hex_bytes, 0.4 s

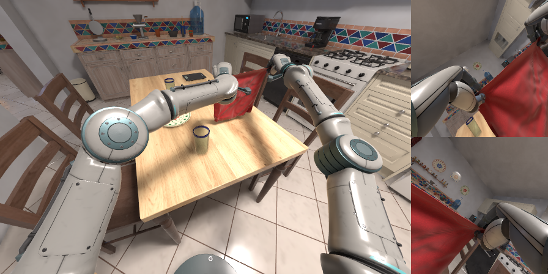R 322 231 747, -5 63 77, -3 -78 63, 0, tips 15 46 119, 21 57 122, 4 55 122, -13 52 120, -28 54 107. L 87 240 646, 3 65 76, -2 76 -65, 0, tips 16 -45 120, 21 -58 122, 4 -53 122, -13 -51 119, -28 -53 107. Camera 540, 0 69 73, 100 0 0

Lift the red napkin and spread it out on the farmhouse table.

7B966C85281A82D7E0FFF80080080080080080080080080080080080080080080085F986859800800800FFF800800800800800800800800800800800800800800800
